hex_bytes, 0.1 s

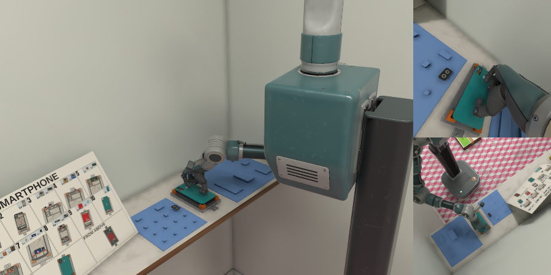R -79 745 1175, 0 100 0, -70 0 71, 29, tips 16 17 107, 16 77 108, 6 44 75, -10 40 66, -21 39 60. Base. Camera 1630, -2 41 91, 100 5 0

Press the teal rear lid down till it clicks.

801800813800800800B1E800800800800800800800800800800800800800800800800800800
